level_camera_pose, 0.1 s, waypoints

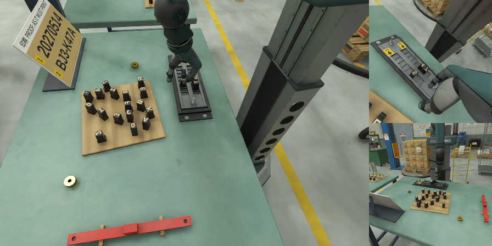R -2 444 501, -39 92 -3, 89 38 25, 24, tips 15 20 125, 15 74 126, 7 44 74. Base. Camera 555, 3 80 60, 100 -4 0
R499611375461592497589538525024t500500500i500500500m500500500 B500500500

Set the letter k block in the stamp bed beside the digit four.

R482611361448583481577556531024
